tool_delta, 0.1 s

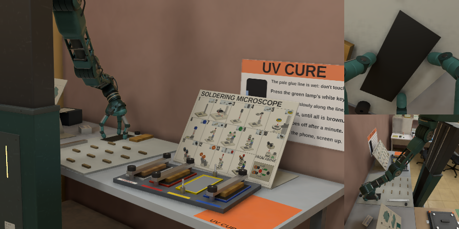R -244 444 1899, 0 100 0, -80 0 60, 91, tips 0 -54 153, 47 27 153, -47 27 152. Base. Camera 467, 0 18 98, 100 -2 0

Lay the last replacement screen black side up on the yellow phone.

R500500504500500500501t500500500i500500500m500500500 B500500500
